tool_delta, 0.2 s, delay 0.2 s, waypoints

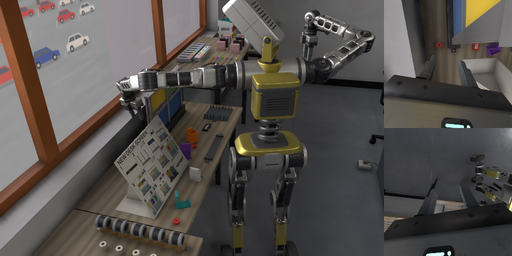R 592 618 1808, 0 100 0, 5 0 -100, 52. L -321 836 1608, 16 96 23, 83 -1 -56, 50. Base. Camera 1055, -2 50 87, 100 4 0

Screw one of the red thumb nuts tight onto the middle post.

R501500500500501500500 L486480589501498500500 B499500500
